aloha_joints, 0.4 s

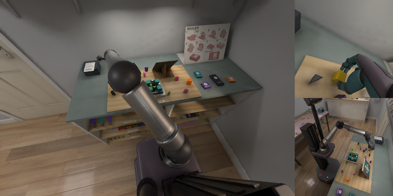R joints -40 45 -27 68 -10 42 51, 686 210 878, 0 0 -100, 94 -35 0, 29, tips 15 23 124, 24 68 125, 6 68 126, -10 40 66, -21 39 59. Torso joints 542. Base. Head -12 54. Camera 14 140 1418, 57 -12 -81, -20 -98 0
[-0.691, 0.792, -0.467, 1.194, -0.173, 0.741, 0.894, 0.31, 0.015, 0.023, 0.124, 0.024, 0.068, 0.125, 0.006, 0.068, 0.126, -0.010, 0.040, 0.066, -0.021, 0.039, 0.059, 0.542, 0.000, 0.000, 0.000, -0.204, 0.949]

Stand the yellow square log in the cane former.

[-0.690, 0.780, -0.465, 1.184, -0.172, 0.761, 0.885, 0.12, 0.017, 0.044, 0.119, 0.023, 0.059, 0.123, 0.006, 0.059, 0.122, -0.010, 0.040, 0.063, -0.021, 0.039, 0.057, 0.542, 0.000, 0.000, 0.000, -0.205, 0.949]
